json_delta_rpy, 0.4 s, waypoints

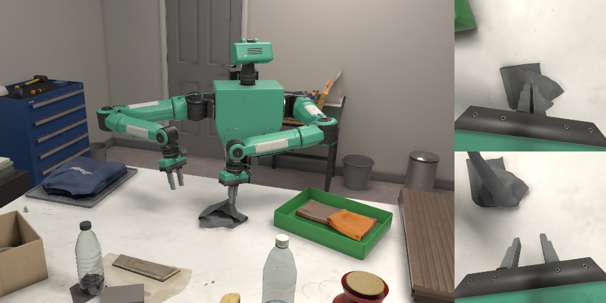R 457 -340 947, 14 16 -98, 73 -68 -1, 38. L 536 -122 912, 7 -6 -100, 43 -90 8, 3. Base. Camera 2039 -301 1687, -93 10 -35, 10 100 2

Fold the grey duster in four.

{"right": {"position": {"x": 11.5, "y": 8.0, "z": -2.1}, "rotation": {"roll": -0.4, "pitch": 0.4, "yaw": 0.0}}, "left": {"position": {"x": -18.7, "y": 18.0, "z": 18.9}, "rotation": {"roll": -0.3, "pitch": -2.5, "yaw": -9.4}, "grip": 0.05}, "base": {"forward": 0.0, "left": -0.1, "turn_left": 0.0}}
